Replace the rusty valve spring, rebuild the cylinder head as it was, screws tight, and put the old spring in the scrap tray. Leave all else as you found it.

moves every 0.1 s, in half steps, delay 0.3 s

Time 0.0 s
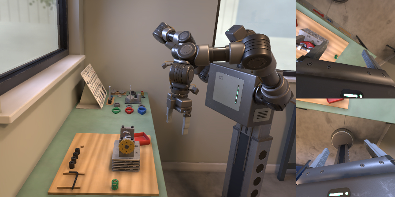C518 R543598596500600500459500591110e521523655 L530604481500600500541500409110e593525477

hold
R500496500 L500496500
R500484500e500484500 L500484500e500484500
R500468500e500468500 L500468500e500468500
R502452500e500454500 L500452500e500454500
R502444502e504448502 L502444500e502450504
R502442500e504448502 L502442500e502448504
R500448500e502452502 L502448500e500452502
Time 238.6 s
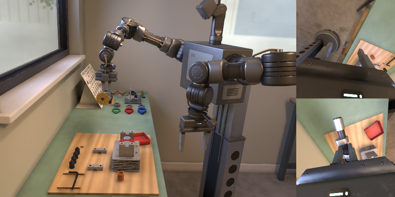C518 R446606581500600500600500496018e467518639 L547618463500600500403500476081e594531433

L496498504
hold
L500500502
hold
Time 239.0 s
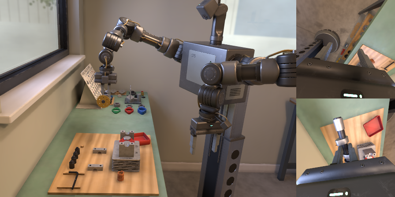C518 R447606573500600500600500502018e464518629 L554618461500600500404500471081e605531433

hold
hold
hold
hold
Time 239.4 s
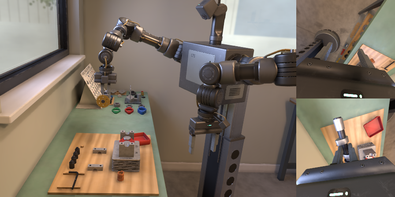C518 R447606574500600500600500501018e464518630 L553618461500600500404500471081e604531433

R520506469
R542518433
R563528396500498500500
R570530382500496500500
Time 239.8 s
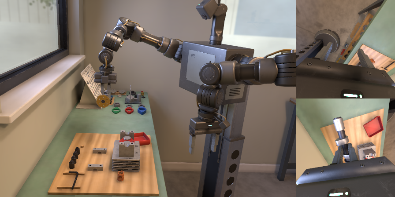C518 R447606574500600500600500501018e464518630 L553618461500600500404500471081e604531433

R572534378
R572536380
R572534380496498500500
R572534382
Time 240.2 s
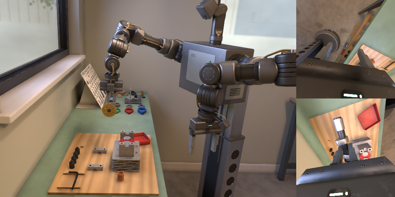C518 R458612554500600501600500503018e466522615 L554618461500600500404500471081e604531433

R572536382498496500500
R565540390
R547548421
R527552458
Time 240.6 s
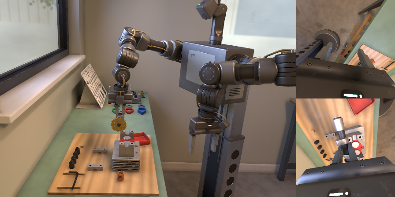C518 R472620532500600500600500504018e475530592 L553618461500600500404500471081e604531433

R507540488
R498522502
R498506504
hold
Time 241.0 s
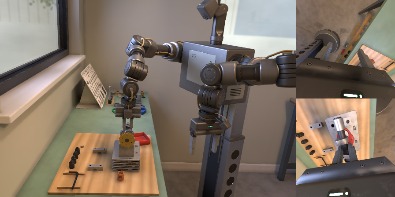C518 R481630517500600501600500505018e486539576 L554618460500600500404500471081e604531433

hold
hold
hold
hold
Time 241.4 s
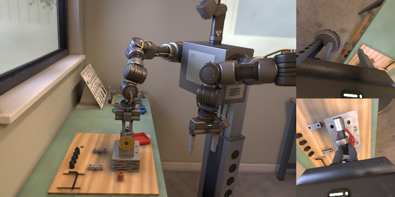C518 R480633518500600500600500505018e486541575 L554618461500600500404500471081e604531433

hold
hold
hold
hold
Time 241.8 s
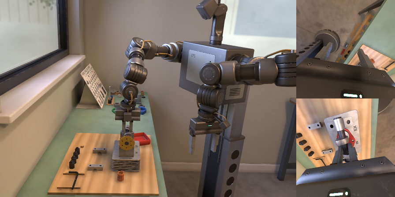C518 R480633518500600500600500505018e486541575 L554618461500600500404500471081e604531433

hold
R500496500498500502500
R500496500498500506500
R502498500
R504502500
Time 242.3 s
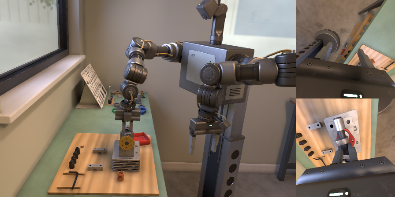C518 R480633517500600500600500505018e486541575 L554618461500600500404500471081e604531433

R502506500
R500508500
R500506500
R500506500
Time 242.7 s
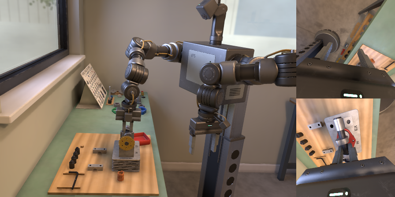C518 R480633517498600500600502505018e486541575 L554618461500600500404500471081e604531433

R502506500
R502506502
R502504502
hold
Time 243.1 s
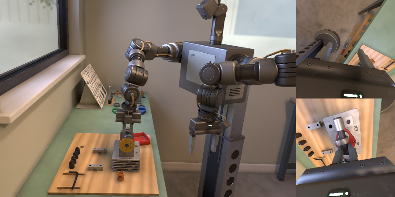C518 R480636517498600500600502505018e486543575 L554618461500600500404500471081e604531433

R500498500
hold
hold
R502502500502500502518
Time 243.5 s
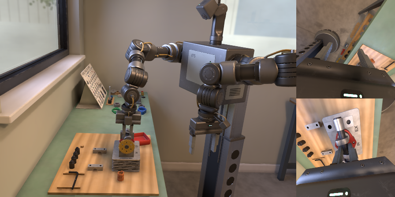C518 R480637517498600499600502505018e486544575 L554618461500600500404500471081e604531433

hold
hold
hold
R500500502
hold
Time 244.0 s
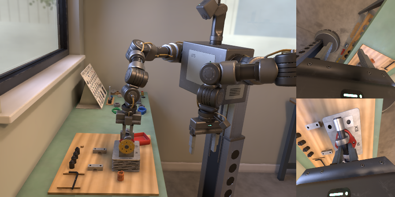C518 R480637517497600499600503505019e486544574 L554618461500600500404500471081e604531433

hold
R500494500
R500486500
R500476500
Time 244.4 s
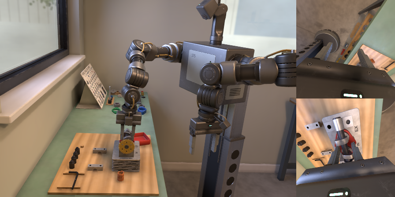C518 R480637517497600500600503505036e486544574 L554618461500600500404500471081e604531433

R500470502
R500464502
R500458504500500498510
R498452524500500496500
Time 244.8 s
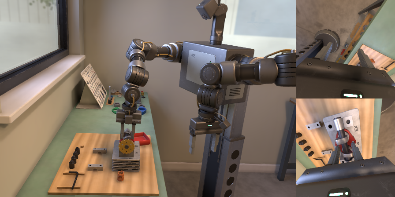C518 R480635517497600500600503505036e486542575 L554618461500600500404500471081e604531433

R497448552500500494522
R492448590e440448586
R486450617500500498513e433446610
R485450631
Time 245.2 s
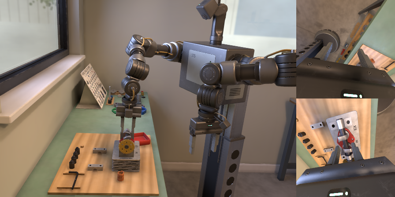C518 R480627519498600500600502505042e485537577 L554618461500600500404500471081e604531433

R487450635500500500512
R487452631e464438624
R487452631502500498512e476436625
R487452631502500498500e484444627
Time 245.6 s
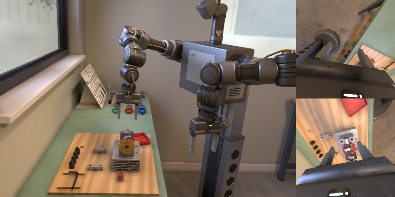C518 R478618538499600500600501505070e473527596 L554618461500600500404500471081e604531433

R489452632502500498511e485462631
R487454631e493466634
R488458623500500498505e502472628
R490476600
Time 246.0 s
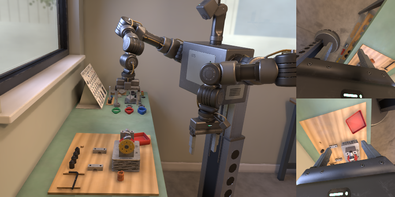C518 R476608563499600499600501505094e467516620 L554618461500600500404500471081e604531433

R493496570
R498506536
R497504512502500500500
hold
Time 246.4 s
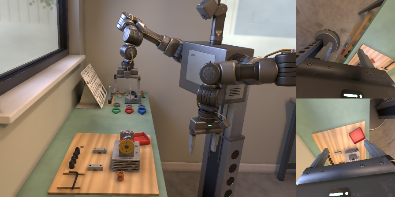C518 R473600587500600499600500505110e466511645 L554618461500600500404500471081e604531433

R500500498
hold
B500500497
B500500489
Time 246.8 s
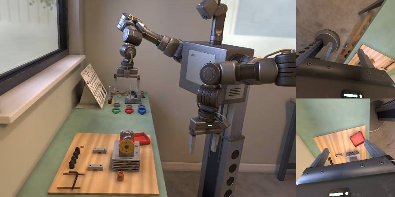C518 R473601591500600500600500505110e466512649 L554618461500600500404500471081e604531433

B500500476
R498500502 L498500502 B500500462
R498500506 B500500449
L496498504 B500500439
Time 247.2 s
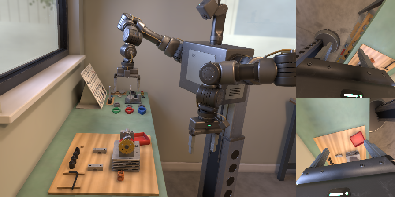C518 R473601592500600500600500504110e467512650 L553618461500600500404500472081e603531433

B500500432
B500500426
R502500500 L500500502 B500500422
B500500420
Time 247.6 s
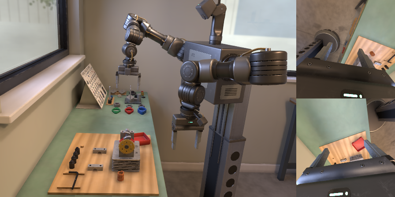C518 R474601609500600500600500491110e476512667 L535618468500600500401500485081e581531433

B500500420
B500500422
B500500428
B500500435
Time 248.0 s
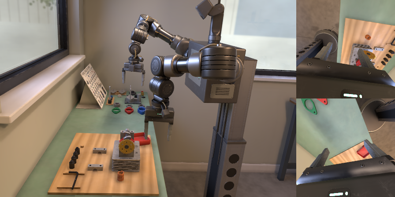C518 R481601636500600500595500469110e496512692 L509618485500600500400500507081e546531441

B500500443
L502500496 B500500454
B500500466
B500500480
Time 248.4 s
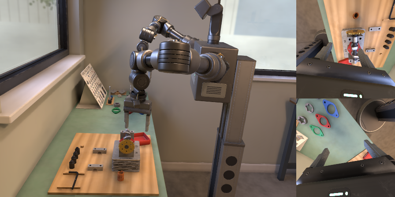C518 R493601660500600500586500450110e519512711 L489618507500600500404500528081e516531455

R498498496 B500500492
L502500496
hold
hold
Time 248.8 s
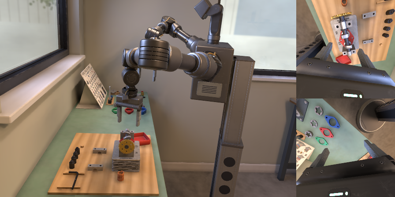C518 R501601670500600500581500441110e532512719 L481618518500600500407500538081e502531464

hold
hold
L477498488500492500500
L452502471500484500500
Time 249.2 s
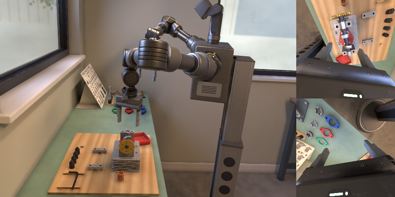C518 R501601669500600500581500441110e532512719 L481618518500600500408500538081e502531464

L425518453500478500500
L409538444500476500500
L403558444500474500500
L411574450498474502500
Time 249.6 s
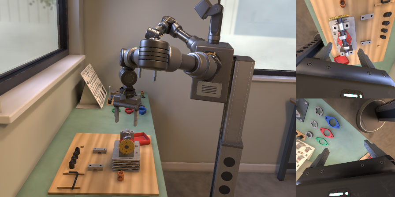C518 R501601670500600500581500441110e532512719 L477618516500600500406500534081e503532464

L426594459498474502500e468538524
L440606466498476502500e466546528
L452612471500476502500e468552528
L460608475500478502500
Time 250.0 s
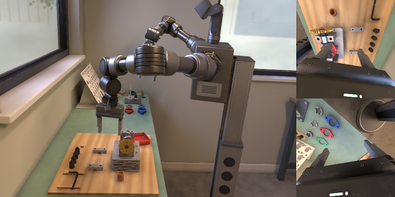C518 R501601670500600500581500441110e532512719 L460628505501600501402501517081e500537465

L471594482500480502500
L484574493500486502500
L494548500500492502500
L500526502
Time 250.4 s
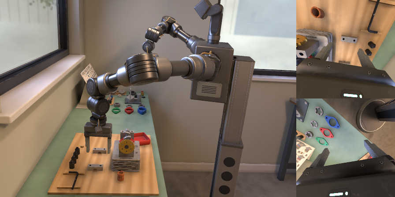C518 R501601670500600500581500441110e532512719 L450648499501600500400501501081e493547471

hold
hold
L500500500
hold
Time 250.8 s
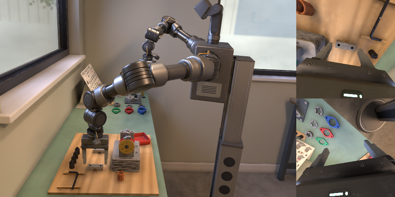C518 R501601670500600500581500441110e532512719 L447659498500600500400500495081e491554474

hold
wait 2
L500506500
L500514498
L500520498
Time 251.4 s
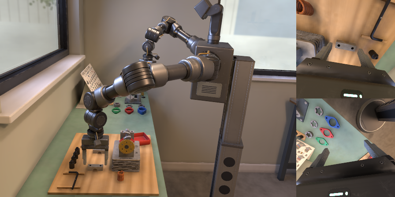C518 R501601670500600500581500441110e532512719 L447660498500600500400500495081e491554473

L500522500e500520502
L500520502e500522502
L500516500
L500510500
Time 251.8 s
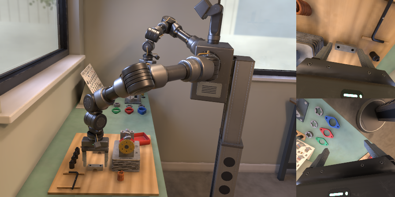C518 R501601670500600500581500441110e532512719 L447662498500600500400500495081e490555474

hold
hold
hold
L500500500500500500473
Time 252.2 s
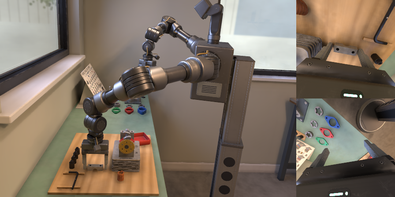C518 R501601670500600500581500441110e532512719 L447665498500600500400500495081e490558474

hold
hold
hold
hold
hold
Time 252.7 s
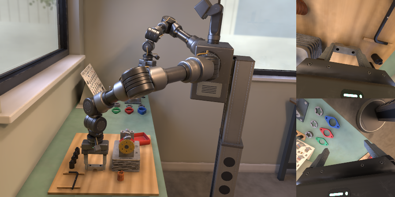C518 R501601670500600500581500441110e532512719 L447665498500600500400500495066e490559474

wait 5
L498500500
hold
hold
hold
L500490500
L502476500
L506448500
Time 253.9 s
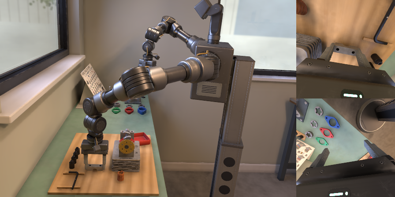C518 R501601670500600500581500441110e532512719 L447665498500600500400500495066e490559475

L514422503
L524390504
L536374504
L540364505e541434461
